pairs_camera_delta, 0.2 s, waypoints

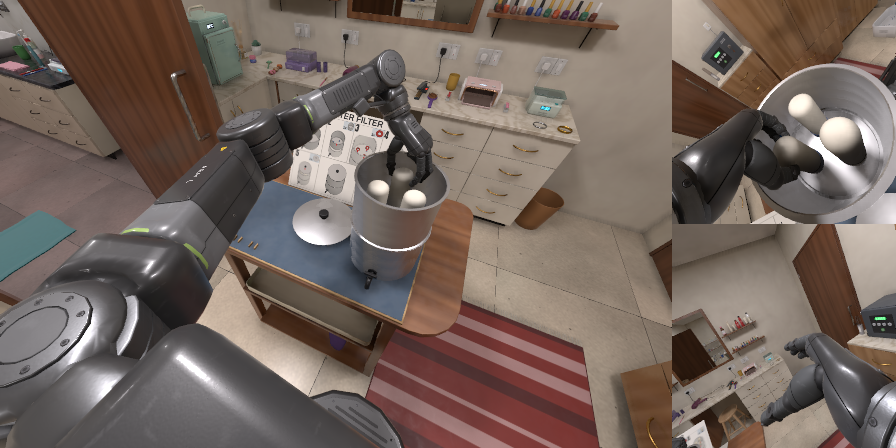R 490 91 64, -15 -52 84, 92 -38 -7, 96, tips 15 -12 123, 21 106 124, 4 106 125, -13 107 122, -28 104 102. L 164 -117 616, -1 66 75, -78 -48 41, 42, tips 17 -18 124, 23 -75 125, 5 -74 125, -10 -43 56, -22 -41 51. Base. Head 30 48. Camera 1472, 2 -66 -75

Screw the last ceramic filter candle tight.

R: position x=+0 y=+0 z=+0 thumb thumb_x=+0 thumb_y=+0 thumb_z=+0 index index_x=+0 index_y=+0 index_z=+0 ring ring_x=+0 ring_y=+0 ring_z=+0 | L: position x=-2 y=+3 z=+4 rotation rx=+0.1 ry=-4.3 rz=-4.2 grip=+1 thumb thumb_x=+0 thumb_y=+1 thumb_z=+0 index index_x=+0 index_y=-1 index_z=+0 middle middle_x=+0 middle_y=-1 middle_z=+0 ring ring_x=+0 ring_y=+0 ring_z=+0 little little_x=+0 little_y=+0 little_z=+0 | base forward=+0 left=+0 turn_left=+0.0
